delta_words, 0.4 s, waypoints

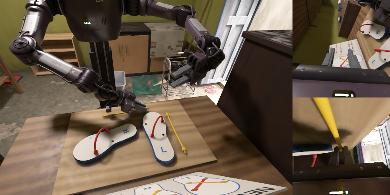R 2 475 533, 80 57 20, -22 -3 97, 13. L 109 256 436, -81 16 -57, 5 98 20, 36. Camera 511, 2 61 79, 100 -3 0

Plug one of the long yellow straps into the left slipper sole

R left 7 up 34 near 2 tipaway 12 cw 8 tipleft 4 close 13 L left 4 down 4 tipnear 9
